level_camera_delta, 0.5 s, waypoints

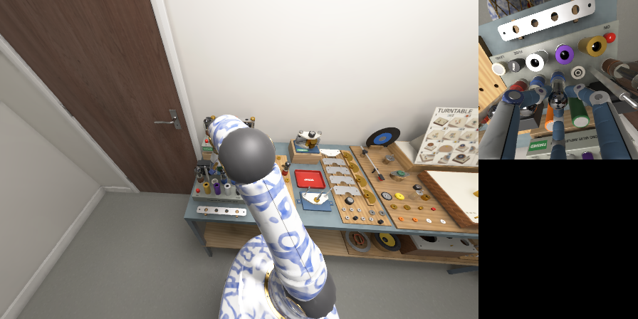R -77 603 464, 0 100 1, -66 -1 75, 22, tips 0 -19 145, 15 10 145, -16 10 145. Base. Head 3 48. Camera 1614, 0 74 67, 100 0 0

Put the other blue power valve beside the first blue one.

R500496499499500500485t500528484i466479474m532480475 B500500500
